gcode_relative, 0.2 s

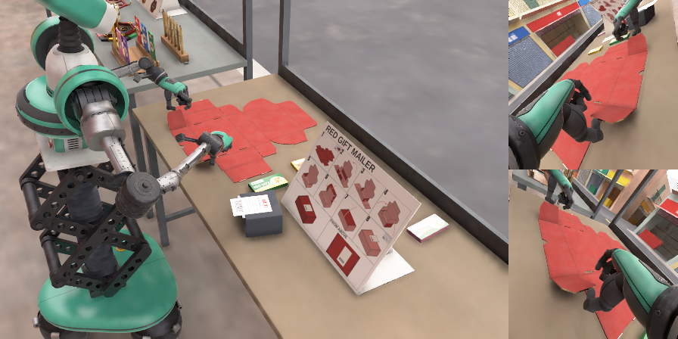R 415 -160 50, 9 29 -95, 63 73 28, 26, tips 14 19 106, 16 75 107, 6 44 74, -10 41 66, -21 39 60. L 412 164 50, 9 -30 -95, -64 72 -28, 26, tips 15 -19 106, 16 -75 107, 6 -44 75, -10 -40 66, -21 -39 59. Base. Camera -134 -1527 1111, 36 71 -61, 89 -46 0

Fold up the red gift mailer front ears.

T1 G91 G1 X-0.5 Y14.8 Z7.1 A0.0 B0.0 C0.0 S23.4
T1 M100 (thumb) 1.4 0.8 -0.6
T2 G91 G1 X0.1 Y-14.8 Z7.5 A0.0 B0.0 C0.0 S23.5
T2 M100 (thumb) 0.9 -0.5 -0.4
